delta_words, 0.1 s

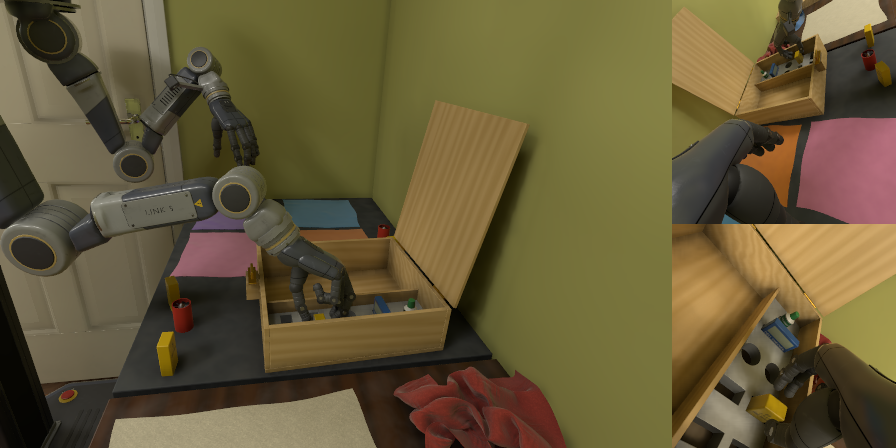R -5 389 517, 7 97 -22, 98 -3 20, 32, tips 15 23 125, 24 70 126, 6 70 126, -10 40 66, -21 39 59. L -253 246 938, 0 100 0, -72 0 70, 96, tips 15 12 123, 21 -106 124, 4 -106 125, -13 -107 122, -28 -104 102. Base. Camera 469, 2 40 92, 100 -5 0

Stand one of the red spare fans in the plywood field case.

R left 1 up 34 tipaway 0 open 1t500499500i500501500m500501500r500500500l500500499 L right 0 B500500500
